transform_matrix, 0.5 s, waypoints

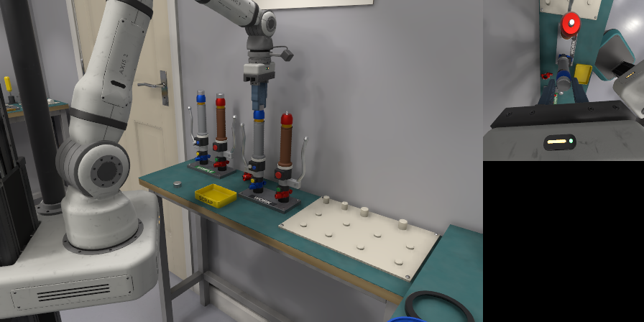R 479 292 287, 0 0 -100, -66 -75 0, 33. Camera 223 -719 499, 18 92 -35, 98 -20 0
matrix: 0.754 -0.657 -0.005 0.479 -0.657 -0.754 -0.002 0.292 -0.002 0.005 -1.000 0.287; gripper: 0.033

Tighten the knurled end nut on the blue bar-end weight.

matrix: 0.900 0.435 -0.011 0.478 0.435 -0.900 0.002 0.292 -0.009 -0.007 -1.000 0.287
